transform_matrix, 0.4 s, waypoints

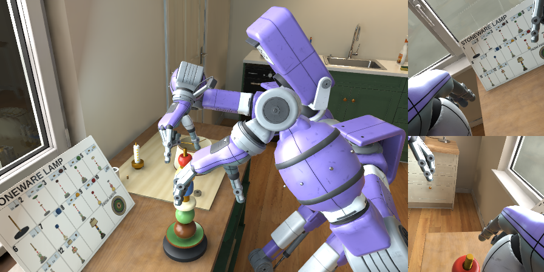R 483 -5 333, -16 34 -93, 90 43 1, 64, tips 15 -6 124, 15 102 125, 6 43 74, -10 40 66. L 493 230 362, 0 0 -100, -91 42 0, 96, tips 15 12 123, 21 -106 124, 4 -106 125, -13 -107 122. Base. Camera 675 669 722, -31 -84 -44, -94 34 3
right matrix: -0.405 0.901 -0.158 0.483 0.834 0.435 0.340 -0.005 0.374 0.006 -0.927 0.333; gripper: 0.064; thumb: 0.015 -0.006 0.124; index: 0.015 0.102 0.125; middle: 0.006 0.043 0.074; ring: -0.010 0.040 0.066
left matrix: -0.420 -0.908 0.000 0.493 -0.908 0.420 -0.001 0.230 0.001 -0.001 -1.000 0.362; gripper: 0.096; thumb: 0.015 0.012 0.123; index: 0.021 -0.106 0.124; middle: 0.004 -0.106 0.125; ring: -0.013 -0.107 0.122
base: 0.000 0.000 0.000

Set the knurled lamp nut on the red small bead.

right matrix: -0.543 0.822 -0.170 0.483 0.768 0.568 0.297 -0.054 0.341 0.030 -0.940 0.334; gripper: 0.034; thumb: 0.015 0.015 0.107; index: 0.015 0.082 0.113; middle: 0.006 0.044 0.074
left matrix: -0.420 -0.908 0.001 0.493 -0.908 0.420 -0.001 0.230 0.001 -0.001 -1.000 0.362
